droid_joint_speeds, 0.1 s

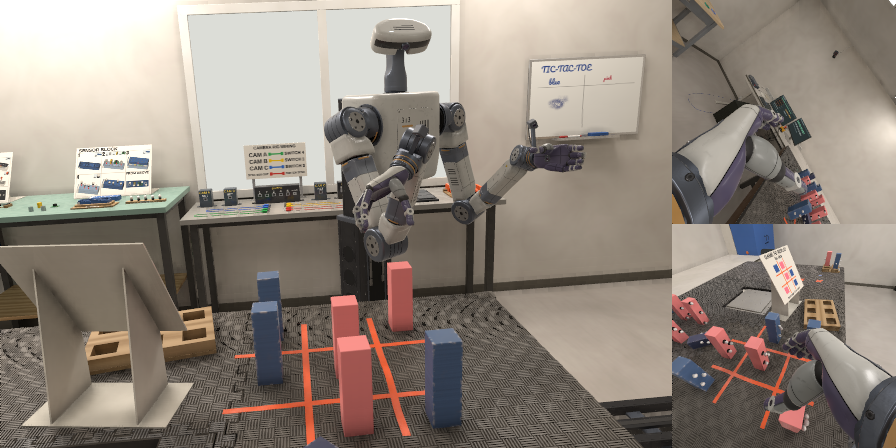R joints 22 -1 9 132 -62 -115 80, 427 -426 263, 52 -33 -79, -54 -84 0, 84, tips 15 -3 124, 21 96 125, 4 96 125, -13 97 122, -28 97 106. L joints 1 16 1 133 -130 38 -105, 507 131 361, 37 -92 16, -93 -38 -1, 96, tips 15 12 123, 21 -106 124, 4 -106 125, -13 -107 122, -28 -104 102. Torso joints 739. Base. Camera 1175 -1172 534, -75 61 -25, 64 77 -5

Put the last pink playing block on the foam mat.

[0.00, -0.02, 0.02, 0.00, 0.00, 0.02, -0.01, 0.13, 0.000, 0.000, 0.000, 0.000, 0.000, 0.000, 0.000, 0.000, 0.000, 0.000, 0.000, 0.000, 0.000, 0.000, 0.000, 0.00, -0.01, 0.00, 0.00, -0.01, 0.00, 0.00, 0.00, 0.000, 0.000, 0.000, 0.000, 0.000, 0.000, 0.000, 0.000, 0.000, 0.000, 0.000, 0.000, 0.000, 0.000, 0.000, 0.001, 0.000, 0.000, 0.00]
